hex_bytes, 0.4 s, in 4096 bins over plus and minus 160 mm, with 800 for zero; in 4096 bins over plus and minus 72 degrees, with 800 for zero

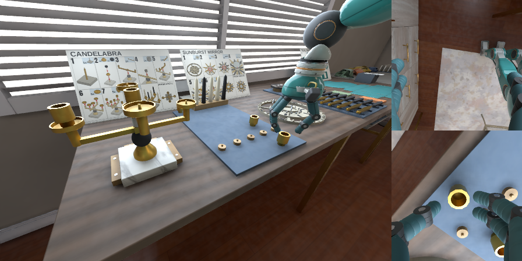R 275 205 377, -1 100 0, -96 -1 27, 41, tips 0 -29 146, 12 29 147, -12 28 147. L -452 -121 -257, 0 100 0, 83 0 56, 126, tips 0 75 145, 12 -74 147, -12 -74 147. Base. Head -34 30. Camera 276, 0 50 87, 100 0 0

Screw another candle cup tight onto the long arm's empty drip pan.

8118108AB80D7FE7F0ABF800800800800800800800800800800800800800800800000800800800800800800800800800800800800800800
